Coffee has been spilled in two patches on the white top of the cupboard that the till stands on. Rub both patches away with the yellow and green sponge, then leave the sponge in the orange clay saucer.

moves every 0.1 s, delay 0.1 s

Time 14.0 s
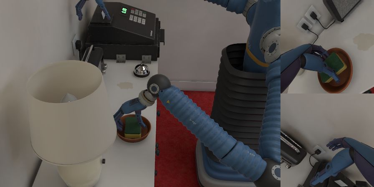C537 R446652603500600500400500507116t515473639i523611642m506611642r489611637e540634699 L492715483500600500600500494079t515506641i523412642m506412642r490412637e609710417

L501491501
L501479501
L503466501t500499500
L507458501t500498500
L514457500t500498501
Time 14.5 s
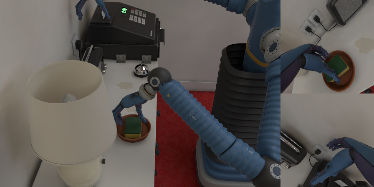C537 R446652603500600500400500507116t515473639i523611642m506611642r489611637e540634699 L493704483500600500600500494079t515506642i523412642m506412642r490412637e606706417

L524462499t500499500
L529469498
L529476499
L521483500
L510491501
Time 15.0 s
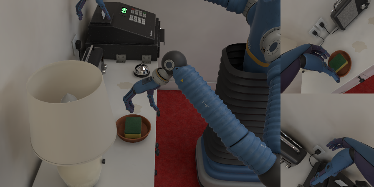C537 R446652603500600500400500507116t515473639i523611642m506611642r489611637e540634699 L506689482500600500600500493077t515504642i523412642m506412642r490412637e611698411

hold
hold
hold
hold
hold
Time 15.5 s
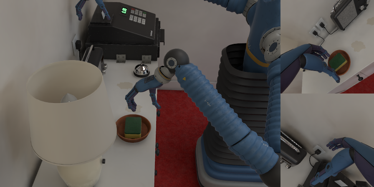C537 R446652603500600500400500507116t515473639i523611642m506611642r489611637e540634699 L506689482500600500600500494077t515504642i523412642m506412642r490412637e611697411

hold
hold
hold
hold
hold
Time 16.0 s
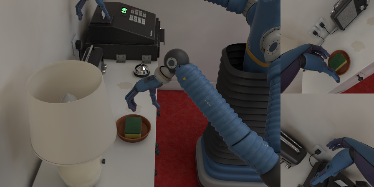C537 R446652603500600500400500507116t515473639i523611642m506611642r489611637e540634699 L506689482500600500600500494077t515504642i523412642m506412642r490412637e611697411

hold
hold
hold
hold
hold
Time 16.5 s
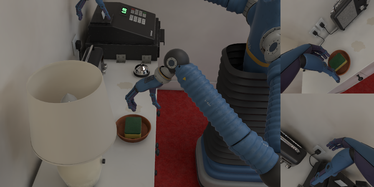C537 R446652603500600500400500507116t515473639i523611642m506611642r489611637e540634699 L506689482500600500600500494077t515504642i523412642m506412642r490412637e611697411

done
